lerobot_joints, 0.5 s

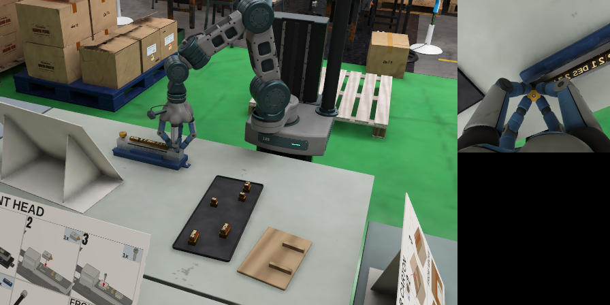R joints 2 56 7 124 0 48 108, 389 -268 928, 0 -1 -100, -97 -25 0, 18, tips 0 -18 157, 19 0 157, 0 19 157, -18 0 156. Torso joints 583. Base. Camera 1657 306 1703, -83 -26 -50, -32 95 4
{"j1.pos": 2.2, "j2.pos": 55.9, "j3.pos": 6.8, "j4.pos": 124.3, "j5.pos": -0.1, "j6.pos": 48.5, "j7.pos": 107.7, "grip.pos": 11, "thumb_x.pos": 0.0, "thumb_y.pos": -18.3, "thumb_z.pos": 156.6, "index_x.pos": 18.6, "index_y.pos": 0.0, "index_z.pos": 156.6, "middle_x.pos": 0.0, "middle_y.pos": 18.6, "middle_z.pos": 157.5, "ring_x.pos": -18.2, "ring_y.pos": 0.0, "ring_z.pos": 156.3, "t1.pos": 582.9, "forward.pos": 0.0, "left.pos": 0.0, "turn_left.pos": 0.0}

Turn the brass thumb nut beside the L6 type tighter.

{"j1.pos": 1.8, "j2.pos": 56.5, "j3.pos": 6.8, "j4.pos": 124.1, "j5.pos": 0.0, "j6.pos": 48.7, "j7.pos": 113.0, "grip.pos": 3, "thumb_x.pos": 0.0, "thumb_y.pos": -11.7, "thumb_z.pos": 153.8, "index_x.pos": 8.2, "index_y.pos": 1.0, "index_z.pos": 151.1, "middle_x.pos": 0.0, "middle_y.pos": 5.5, "middle_z.pos": 151.4, "ring_x.pos": -6.5, "ring_y.pos": 1.0, "ring_z.pos": 151.0, "t1.pos": 582.8, "forward.pos": 0.0, "left.pos": 0.0, "turn_left.pos": 0.0}
